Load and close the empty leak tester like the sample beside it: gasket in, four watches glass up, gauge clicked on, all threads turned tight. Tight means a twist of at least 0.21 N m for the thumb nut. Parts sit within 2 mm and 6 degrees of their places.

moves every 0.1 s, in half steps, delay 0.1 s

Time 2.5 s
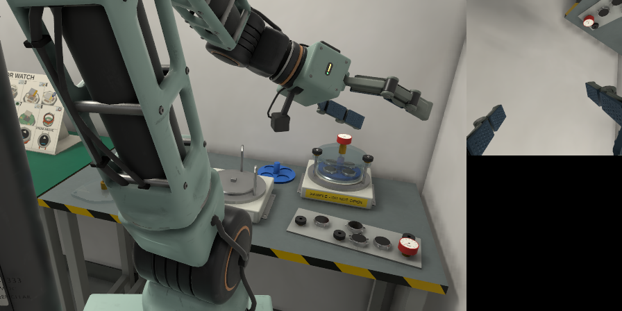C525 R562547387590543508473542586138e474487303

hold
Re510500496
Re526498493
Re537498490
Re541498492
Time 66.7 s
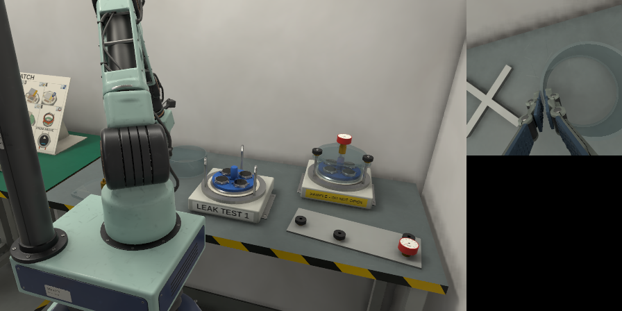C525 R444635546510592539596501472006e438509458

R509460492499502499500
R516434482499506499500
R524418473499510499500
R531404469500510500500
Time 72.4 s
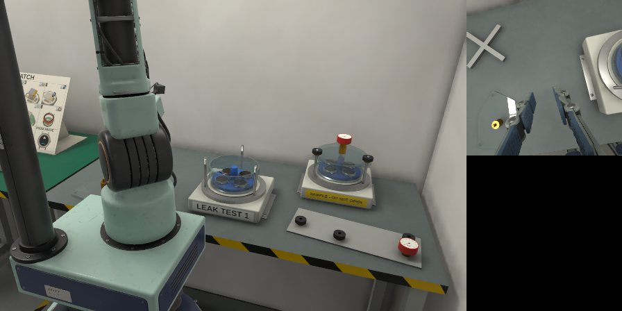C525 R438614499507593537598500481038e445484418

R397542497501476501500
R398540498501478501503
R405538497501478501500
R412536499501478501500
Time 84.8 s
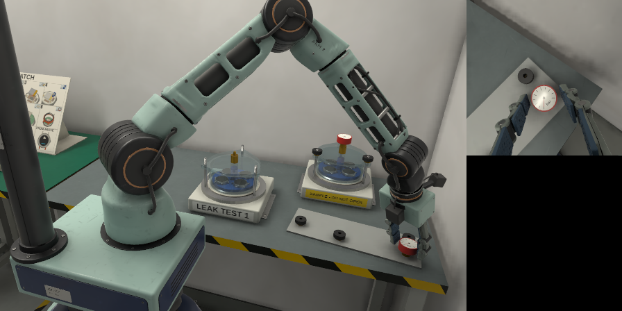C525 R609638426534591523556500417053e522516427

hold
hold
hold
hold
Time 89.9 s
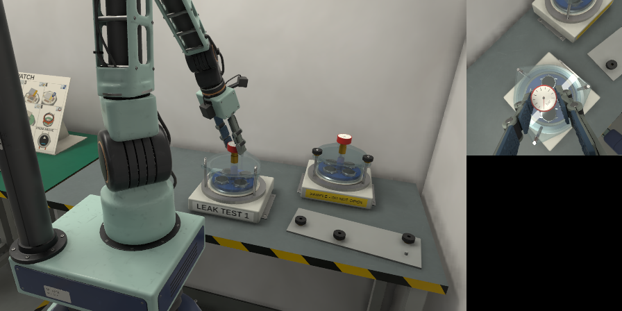C525 R502603489530591528567501426042e456481410

hold
R503520503
R503518503
R501510501
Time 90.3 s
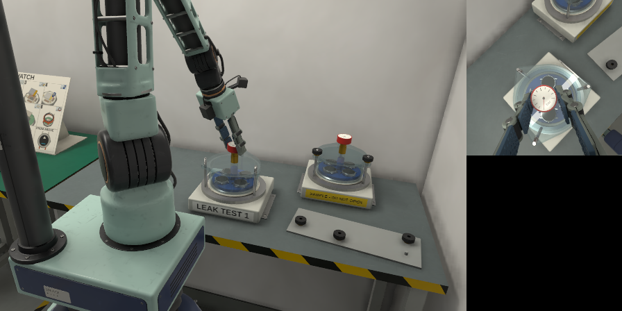C525 R502603489530591528567501426042e456481410

R500502500
R500496500
R499492499
hold
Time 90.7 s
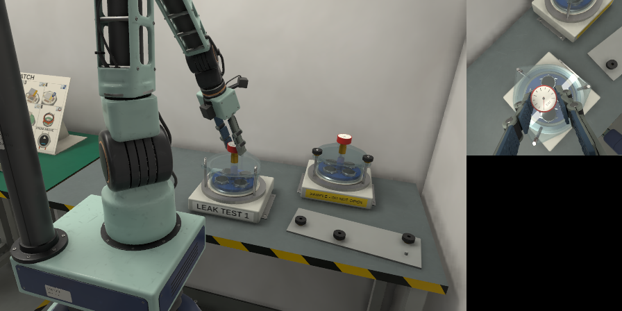C525 R502602489529591528567501426042e457481409

R500494500
hold
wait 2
R500502500
R500506500
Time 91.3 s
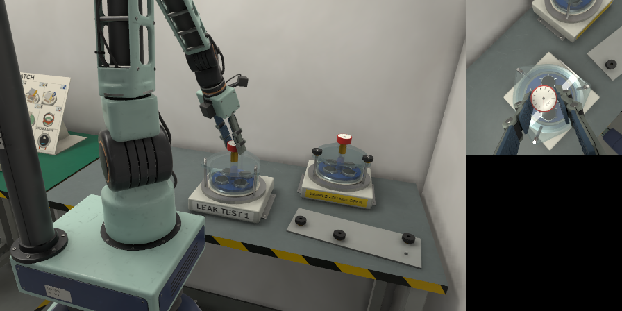C525 R502603489529591528567501426042e457481409

R500506500
hold
hold
R499502499500500500518
hold
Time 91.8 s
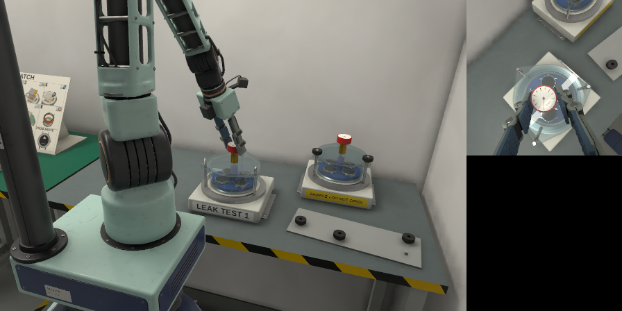C525 R502603489530591528567501426042e456481409

hold
hold
hold
hold
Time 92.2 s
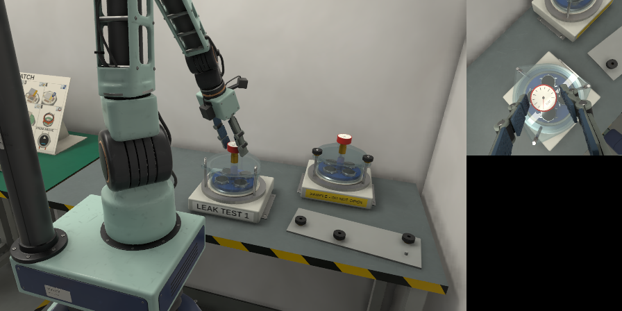C525 R502603489530591528567501426060e456481409

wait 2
R500480500
R500458500497498500500
R503438497494490500500
R510430493489480500496
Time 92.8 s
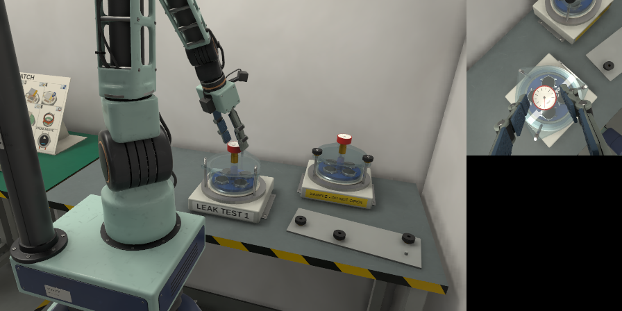C525 R502595489529592527569500428060e460480402

R535450476484474501500
R560478462481470503496
R573500452481468503500
R576514450483466502500
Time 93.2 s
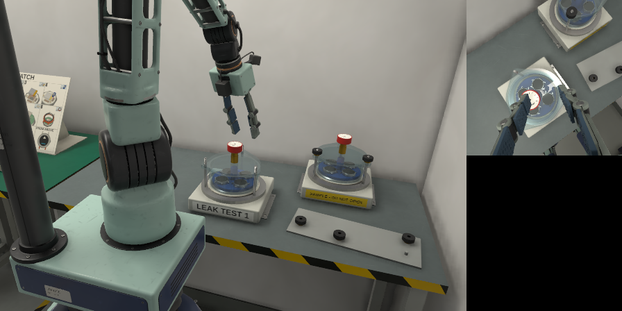C525 R513589482522595521583493445055e463480398

R570532452483466502500
R565548459484466504496
R555564466484466504500
R552576465486466502500
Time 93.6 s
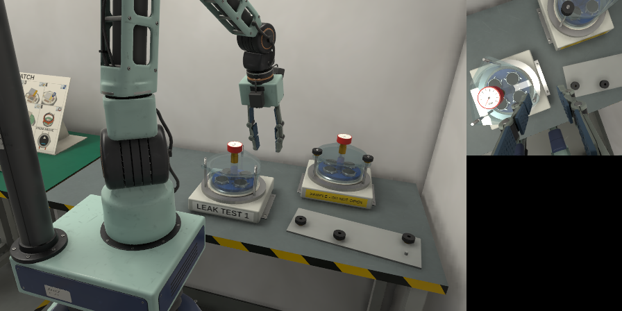C525 R527598472514598515595491469051e460483415

R551578467487466504500
R550578465487464507496e549536586
R548580467487464507500e559540576
R548578467490466507500e568544562
